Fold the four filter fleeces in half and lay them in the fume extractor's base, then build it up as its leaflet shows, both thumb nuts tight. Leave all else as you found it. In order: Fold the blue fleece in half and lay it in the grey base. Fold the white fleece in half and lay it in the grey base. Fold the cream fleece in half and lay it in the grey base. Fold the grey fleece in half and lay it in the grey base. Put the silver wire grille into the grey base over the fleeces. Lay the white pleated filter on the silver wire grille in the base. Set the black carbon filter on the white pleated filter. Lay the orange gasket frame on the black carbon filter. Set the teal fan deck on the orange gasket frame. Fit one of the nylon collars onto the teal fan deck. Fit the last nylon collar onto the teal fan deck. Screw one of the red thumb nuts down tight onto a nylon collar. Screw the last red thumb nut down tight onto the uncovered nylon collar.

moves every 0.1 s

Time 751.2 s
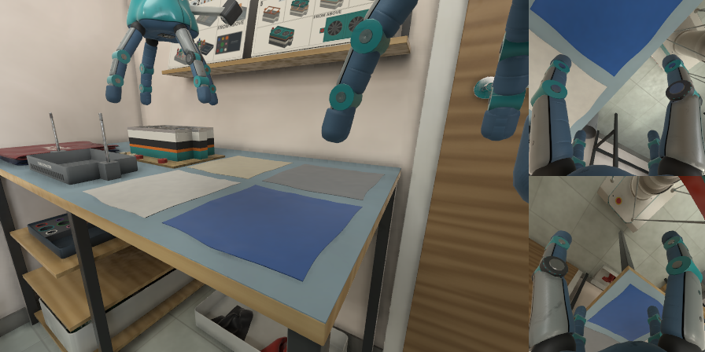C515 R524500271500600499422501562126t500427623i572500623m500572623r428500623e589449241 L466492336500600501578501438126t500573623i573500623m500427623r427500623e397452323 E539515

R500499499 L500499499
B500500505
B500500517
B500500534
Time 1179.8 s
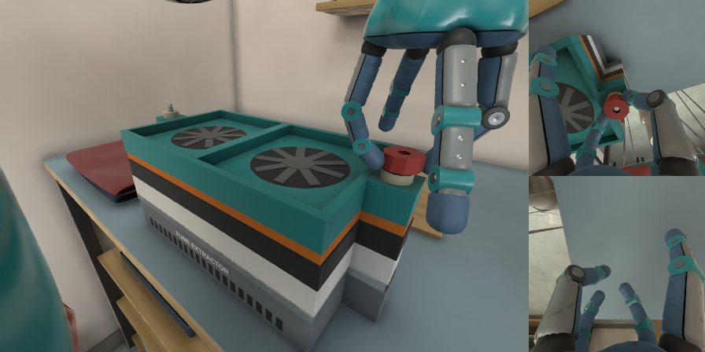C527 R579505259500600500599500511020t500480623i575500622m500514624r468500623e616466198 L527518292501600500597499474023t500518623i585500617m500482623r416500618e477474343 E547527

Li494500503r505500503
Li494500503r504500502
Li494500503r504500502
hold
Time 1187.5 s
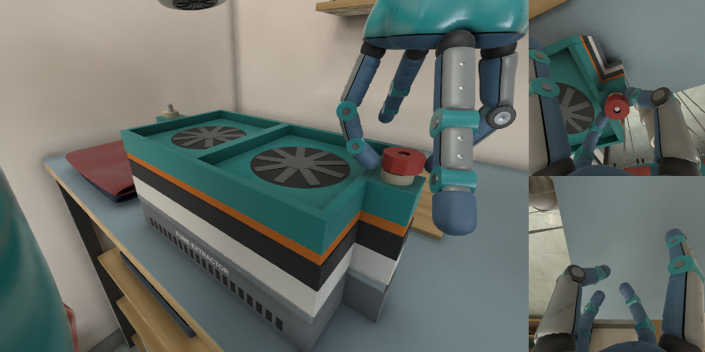C527 R579505259500600500599500511020t500480623i575500622m500514624r468500623e616466198 L527519292501600501597499474032t500523623i595500610m500477623r408500612e477475343 E547527

hold
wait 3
Lt500495500i501500499m500504500
hold
Lt500495500m500504500
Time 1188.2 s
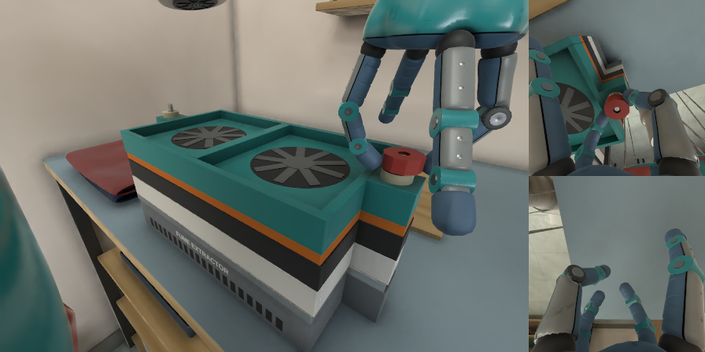C527 R579505259500600500599500511020t500480623i575500622m500514624r468500623e616466198 L527519292501600501597499474026t500519624i595500610m500480623r408500612e477475343 E547527

Lt500499500m500505500
Lt500499499m500501500
Lt500495498i501500499m500505498r496500497
Lt500491496i499500501m500510495r499500499
Lt500490496i495500504m500512494r503500502
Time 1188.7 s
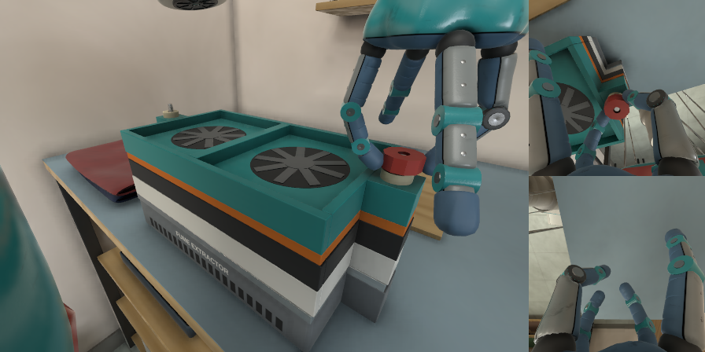C527 R579505259500600500599500511020t500480623i575500622m500514624r468500623e616466198 L527519292501600501597499474023t500518623i594500611m500481623r407500611e477475343 E547527

Li494500505r506500504
Li494500505m500511495r505500504
Li495500504r506500504
Li496500503r506500504
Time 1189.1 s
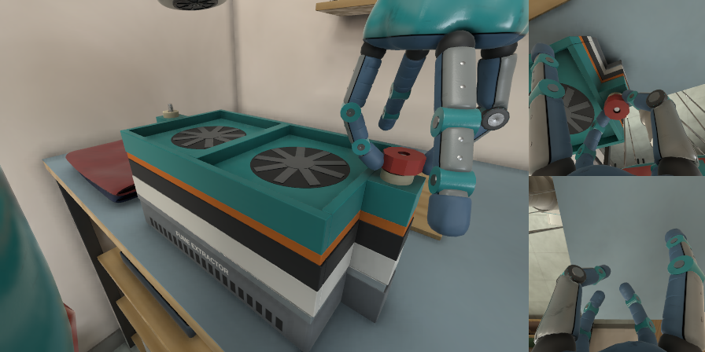C527 R579505259500600500599500511020t500480623i575500622m500514624r468500623e616466198 L527519292501600501597499474023t500518623i587500616m500481623r413500616e477475343 E547527

hold
Lr506500503
Lr506500503
hold
Lr506500503
